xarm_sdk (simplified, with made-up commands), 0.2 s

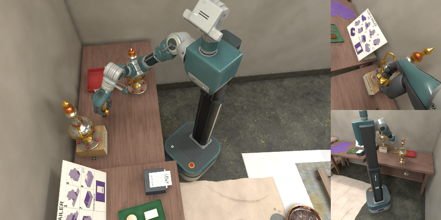R 502 -234 1105, 0 -1 -100, 100 0 0, 22, tips 16 27 124, 24 64 125, 6 64 125, -10 42 56, -22 42 51. Base. Camera 722 439 2165, -35 -38 -86, -73 68 0
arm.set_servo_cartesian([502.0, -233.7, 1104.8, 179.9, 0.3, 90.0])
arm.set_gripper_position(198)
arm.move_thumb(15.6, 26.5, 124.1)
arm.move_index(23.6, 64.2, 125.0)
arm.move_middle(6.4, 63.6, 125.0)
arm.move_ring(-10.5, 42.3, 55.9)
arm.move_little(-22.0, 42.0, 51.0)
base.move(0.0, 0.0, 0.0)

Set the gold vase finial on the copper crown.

arm.set_servo_cartesian([501.8, -233.5, 1110.1, 179.8, 0.3, 90.0])
arm.set_gripper_position(70)
arm.move_thumb(16.6, 46.6, 118.1)
arm.move_index(22.2, 55.6, 121.9)
arm.move_middle(5.9, 52.7, 120.2)
arm.move_ring(-10.6, 41.9, 56.0)
arm.move_little(-21.3, 41.1, 51.3)
base.move(-0.2, 0.1, 0.0)
